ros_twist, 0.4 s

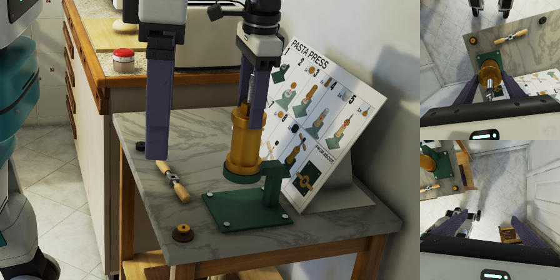R 394 -344 372, 0 0 -100, 0 -100 0, 128. L 552 17 228, 0 0 -100, -20 98 0, 67. Base. Camera 416 -943 658, 6 89 -45, 100 -3 8

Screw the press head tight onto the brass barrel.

right_twist: {linear: {x: 0.000, y: 0.000, z: 0.000}, angular: {x: 0.00, y: 0.00, z: 0.00}}
right_gripper: {position: 0.128}
left_twist: {linear: {x: 0.000, y: 0.000, z: -0.001}, angular: {x: 0.00, y: 0.00, z: -2.02}}
left_gripper: {position: 0.060}
cmd_vel: {linear: {x: 0.000, y: 0.000}, angular: {z: 0.000}}
